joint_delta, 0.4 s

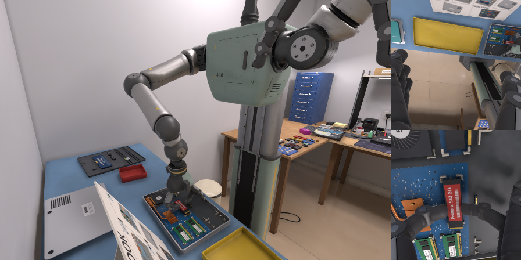R joints 70 8 -110 93 -68 -15 -3, 361 9 23, -11 0 -99, -99 4 11, 15, tips 0 -19 130, 23 86 142, 0 14 131, -23 83 142. L joints -5 138 21 117 -74 47 -134, 412 364 513, 0 0 -100, 0 -100 0, 126, tips 0 76 145, 23 -74 147, 0 -74 147, -23 -74 147. Torso joints 853. Base. Camera 690 464 482, -62 -73 -28, -77 64 3

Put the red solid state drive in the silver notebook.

R495498497492505498494485t500505498i500505496m500495497r500500500 B500500500
